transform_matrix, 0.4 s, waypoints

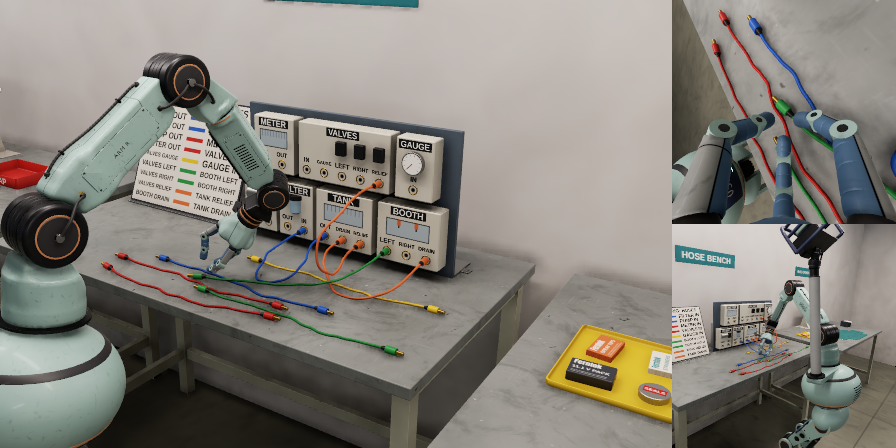R 419 17 54, -19 61 -77, 22 -74 -64, 26, tips 0 -21 147, 18 11 146, -18 10 146. Base. Camera -787 -1092 748, 79 50 -35, 53 -85 1
matrix: 0.958 0.219 -0.187 0.419 0.288 -0.740 0.608 0.017 -0.005 -0.636 -0.772 0.054; gripper: 0.026; thumb: 0.000 -0.021 0.147; index: 0.018 0.011 0.146; middle: -0.018 0.010 0.146
base: 0.000 0.000 0.000

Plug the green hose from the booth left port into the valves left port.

matrix: 0.960 0.182 -0.213 0.412 0.280 -0.647 0.710 0.038 -0.008 -0.741 -0.672 0.043; thumb: 0.000 -0.021 0.146; index: 0.019 0.011 0.147; middle: -0.019 0.011 0.147
